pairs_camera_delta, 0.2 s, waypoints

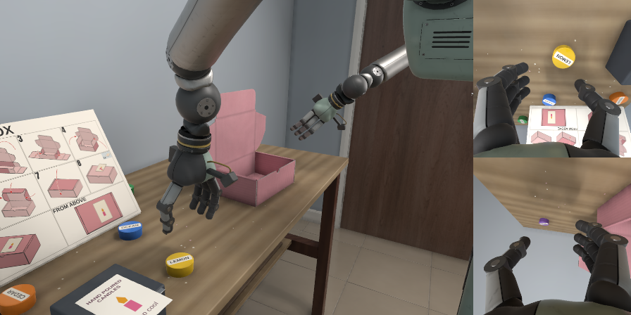R 238 -111 1245, -62 51 60, -40 45 -80, 73, tips 0 -46 145, 23 45 147, 0 44 147, -23 44 147. L -100 115 671, -15 90 40, -59 24 -77, 75, tips 0 47 145, 23 -46 147, 0 -45 147, -23 -46 147. Base. Camera 423, 2 -95 -30

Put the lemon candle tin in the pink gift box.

R: position x=+0 y=+0 z=+0 rotation rx=-0.1 ry=+0.0 rz=+0.0 grip=+1 thumb thumb_x=+0 thumb_y=-1 thumb_z=+0 index index_x=+0 index_y=+0 index_z=+0 middle middle_x=+0 middle_y=+0 middle_z=+0 ring ring_x=+0 ring_y=+0 ring_z=+0 | L: position x=-9 y=+11 z=-27 rotation rx=-0.5 ry=+0.1 rz=-0.5 grip=+1 thumb thumb_x=+0 thumb_y=+0 thumb_z=+0 index index_x=+0 index_y=+0 index_z=+0 middle middle_x=+0 middle_y=+0 middle_z=+0 ring ring_x=+0 ring_y=+0 ring_z=+0 | base forward=+0 left=+0 turn_left=+0.0
